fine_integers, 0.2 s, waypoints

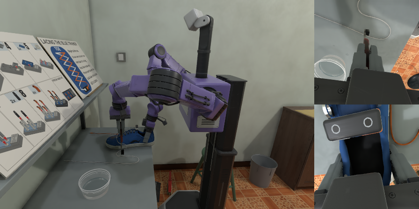R 349 -45 44, 28 3 -96, 8 -100 -1, 73. L 464 127 180, 1 -6 -100, -99 -14 0, 9. Base. Camera 321 885 567, -4 -95 -31, -100 4 2
34906,-4479,4359,-30885,-1214,-4504,7260,46387,12728,17975,23400,-20304,700,866,0,0,0

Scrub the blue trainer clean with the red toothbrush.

35000,-4492,3702,-30923,-1383,-4384,6278,46363,12935,16307,22910,-20886,696,0,2,-2,-4
